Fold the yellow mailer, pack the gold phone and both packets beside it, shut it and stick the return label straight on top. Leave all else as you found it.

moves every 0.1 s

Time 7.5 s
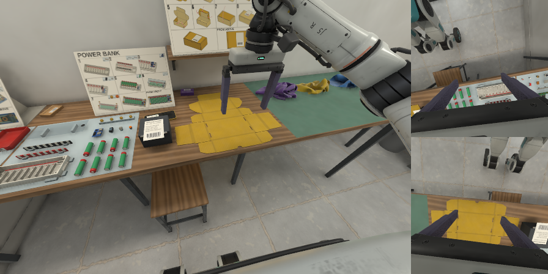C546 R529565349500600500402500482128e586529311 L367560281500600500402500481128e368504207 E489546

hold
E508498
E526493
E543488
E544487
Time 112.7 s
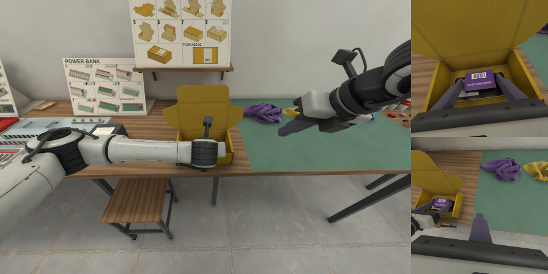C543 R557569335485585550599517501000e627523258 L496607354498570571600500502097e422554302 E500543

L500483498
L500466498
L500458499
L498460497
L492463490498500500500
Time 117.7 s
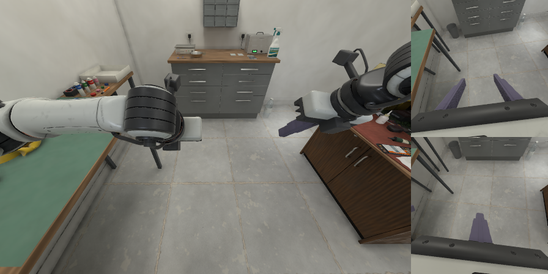C543 R557570334484585550598517501000e628524257 L479576336499577564600500501084e405535299 E500543

R499500500 B500500468
B500500474
B500500480
B500500486
R499500501 L499500499500499500500 B500500492
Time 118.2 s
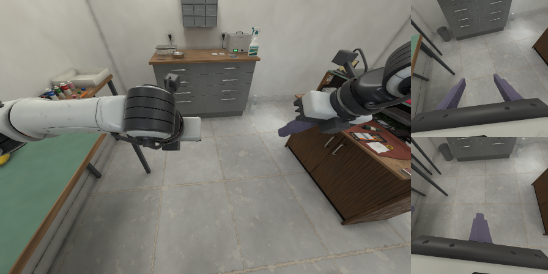C543 R557570334485585550598517501000e628524257 L478576336499577564600500501084e405535299 E500543

B499500497
B495500500
B488500501
B481500500
B475500500
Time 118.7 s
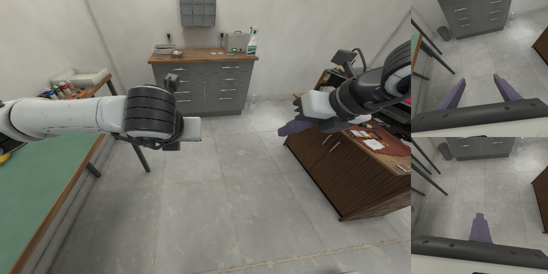C543 R557570335485586549599517501000e627523258 L478576336499577564600500502084e405535299 E500543

B470500500
B464500500
B459500500
B453500501
B449500501
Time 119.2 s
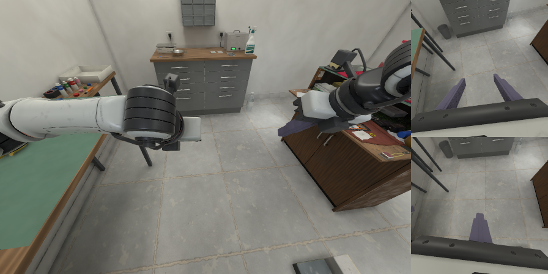C543 R557570335485586549599517501000e627523258 L478576336499577564600500502084e405535299 E500543

B444500500
B441500500
B437500501
B435500501
B432500500
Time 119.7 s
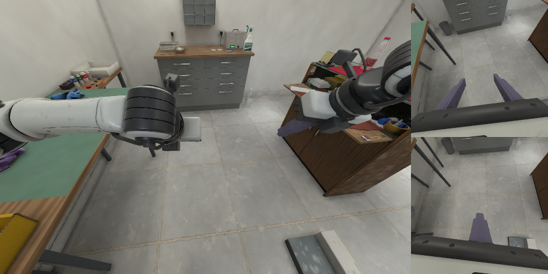C543 R557570335485585550599517501000e628523258 L478576336499577564600500502084e405535299 E500543

B430500500
L500500500 B429500501
B429500501
B429500500
B430500500
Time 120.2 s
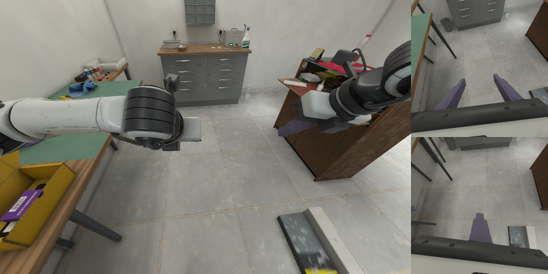C543 R557570335485585550599517501000e628523258 L478576336499577564600500502084e405535299 E500543

B431500501
B432500501
B434500500
B437500500
B440500501
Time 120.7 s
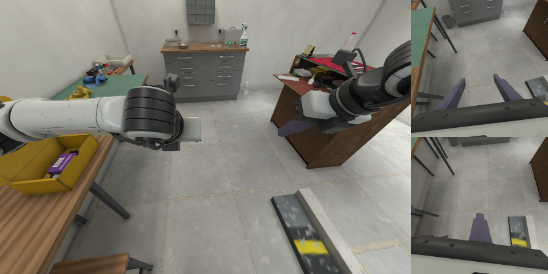C543 R557570335485585550599517501000e627523258 L478576336499577564600500502084e405535299 E500543

B444500501
B449500500
B454500500
B459500500
B464500500
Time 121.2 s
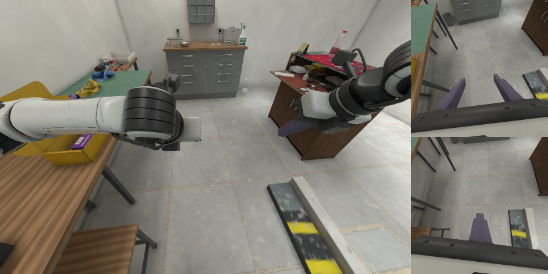C543 R557570335485585550599517501000e627523258 L478576336499577564600500502084e405535299 E500543

B469500500
B475500501
B482500501
B488500500
hold
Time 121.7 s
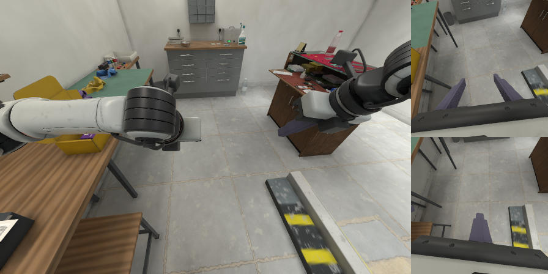C543 R557570335485585550599517501000e628523258 L478576336499577564600500502084e405535299 E500543

B499500503
B500500509
B499500517
B498500525
R499500500 B498500533
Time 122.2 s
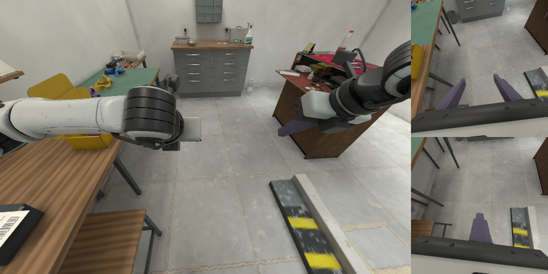C543 R557570335485585550599517501000e627523258 L478576336499577564600500502084e405535299 E500543

L499500500 B498500541
B498500548
B497500554
B497500559
R499500500 B497500564
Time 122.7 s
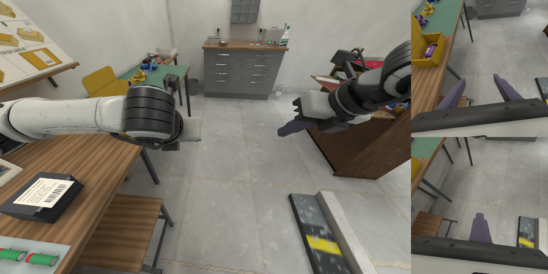C543 R557570335485586550599517501000e627523258 L478576336499577564600500502084e405535299 E500543

L499500500 B497500569
B496499574
B496499577
B496500579
B496500580
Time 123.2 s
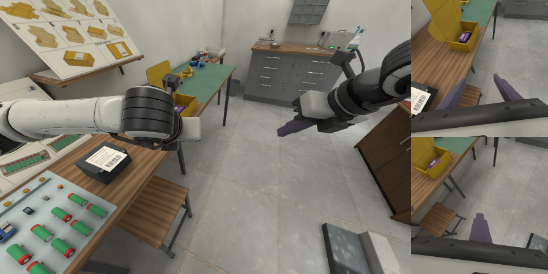C543 R556570335485586549599517501000e627523258 L478576336499577564600500502084e404535299 E500543

B496500581
B496500581
B497500580
B497499578
B496499575
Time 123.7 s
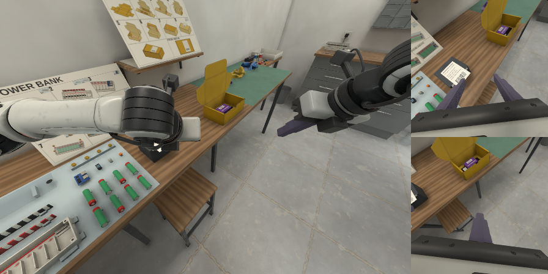C543 R556570335485586549599517501000e627523258 L478576336499577564600500502084e404535299 E500543

B496500572
B497500568
B497500563
B497500557
B498500551
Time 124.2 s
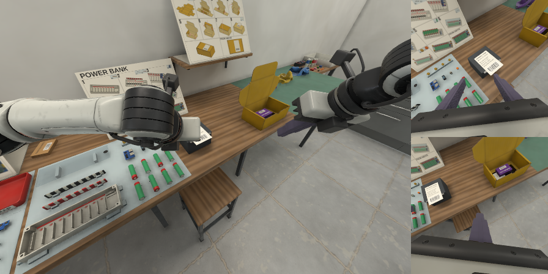C543 R556570335485586549599517501000e627523258 L478576336499577564600500502084e404535299 E500543

B498500545
B498500538
R501500500 L501500500 B499500531
B499500523
R501500500 B499500514
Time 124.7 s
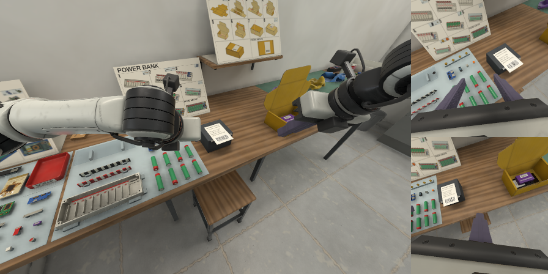C543 R557570335485586550599517501000e627523258 L478576336499577564600500502084e405535299 E500543

R501500499 L501500500 B500500506
hold
hold
hold
hold
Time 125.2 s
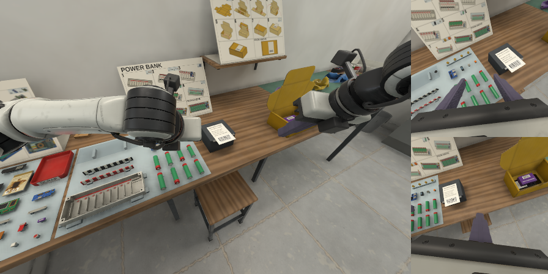C543 R557570335485585550599517501000e628524258 L478576336499577564600500502084e405535299 E500543

L477500505
L454500510
L444501511501499500500
L445501510501498500500
L447500510502496501500
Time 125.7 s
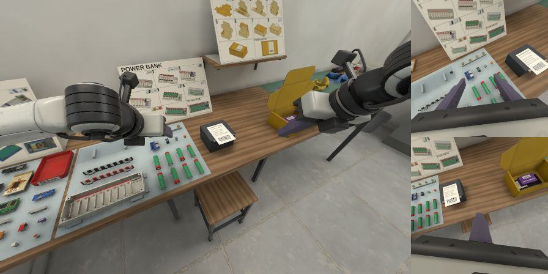C543 R557570335484585550598517501000e627524258 L453576341497576565600500504084e384537285 E500543

L446500511504495501500
L445501511504494501500e469499461
L446501511504494501500
L447500511504494501500
L446501511504494501500
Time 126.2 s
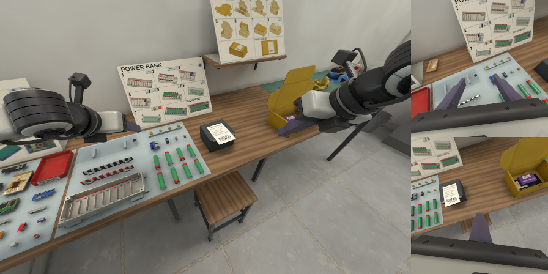C543 R557569334485585550598517501000e627523258 L423576347489571570599501515084e368537264 E500543

L446500512504494501500
L446501511504494501500
L446501511505494501500
L446502511505494501500
L446502512504494501500
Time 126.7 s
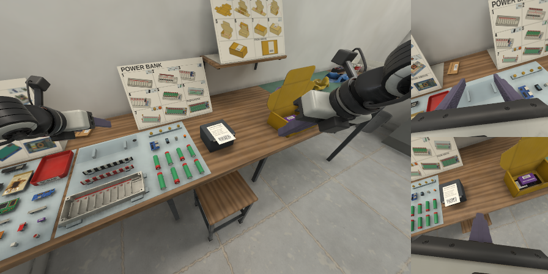C543 R557569335485585550598517501000e628523258 L393577354480565574597501526084e361538246 E500543

L447503513504494501500
L447505514504493502500
L448507515504493502500
L450512516504494501500
L453518519504495501500
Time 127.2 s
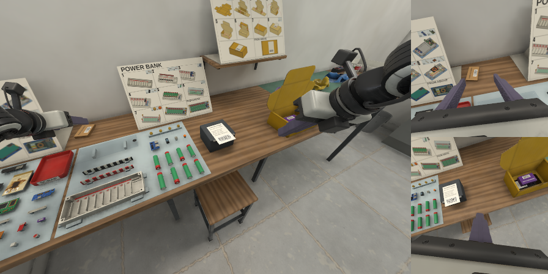C543 R557569335485585550599517501000e627523258 L364582363470559575593500537084e360538241 E500543

L461526524e502504513
L471531525501499500500e504505519
L484520516
L496507505
hold
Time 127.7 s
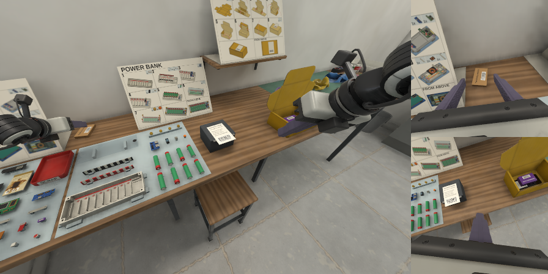C543 R557570335485585550599517501000e627524258 L353592371468557575592500539084e361540247 E500543

hold
hold
hold
L501500500
L501501501
L501501501
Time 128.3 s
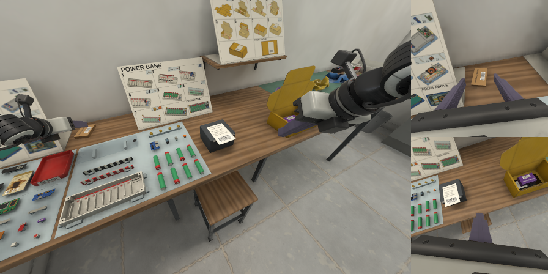C543 R557570335485585550599517501000e627524258 L354592371468557575592500539084e361540247 E500543

hold
hold
L497508508
L493516517
L492520520
L492519519
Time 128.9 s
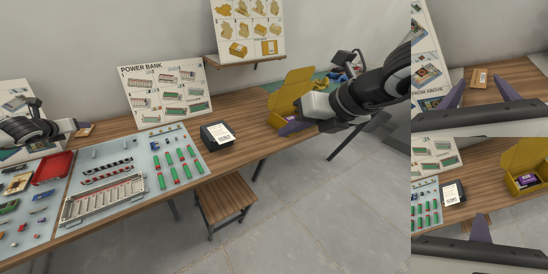C543 R557570334485585550599517501000e628524258 L352598377468558575592500539084e363543253 E500543

L492519519
L492520519
L492520518
L493519516
L496512509
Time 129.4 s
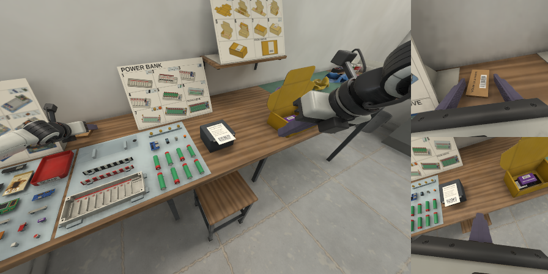C543 R557570335485585550599517501000e628524258 L347609387469558575592500539084e369549264 E500543

hold
L499500500500500500495
hold
hold
hold
